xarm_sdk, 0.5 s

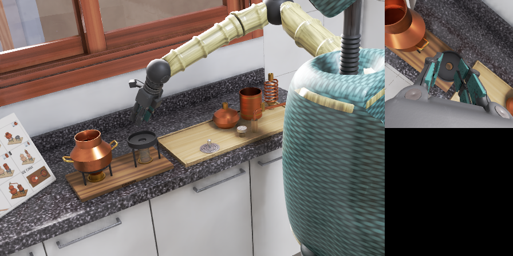R 858 -12 1145, 52 5 -85, 8 -100 -1, 38. Base. Camera -417 1027 1896, 62 -64 -45, -74 -66 -9
arm.set_servo_cartesian([857.9, -12.2, 1145.1, -179.4, -31.8, 4.5])
arm.set_gripper_position(287)
base.move(0.0, 0.0, 0.0)

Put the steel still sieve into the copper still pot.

arm.set_servo_cartesian([804.8, -120.5, 1105.2, -179.6, -31.3, 4.1])
